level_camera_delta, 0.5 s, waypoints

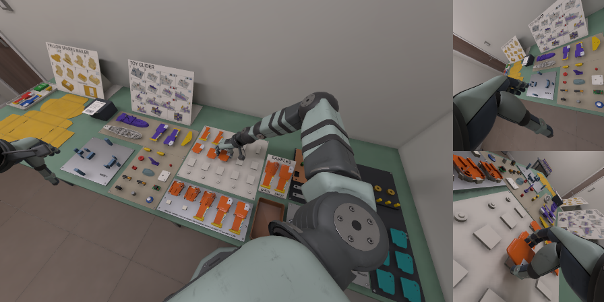R -9 699 475, -4 100 0, -95 -4 32, 49, tips 13 8 105, 20 70 106, 5 70 106, -8 35 52. L -425 359 213, 0 100 0, 52 0 -85, 81, tips 13 10 103, 18 -89 104, 3 -89 105, -11 -90 102. Base. Head -31 54. Camera 748, 0 81 58, 100 0 0

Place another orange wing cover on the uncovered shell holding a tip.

R444495342499499500485t500503500i500498500m500498500r500500500 L500500500500500500500 B500500500
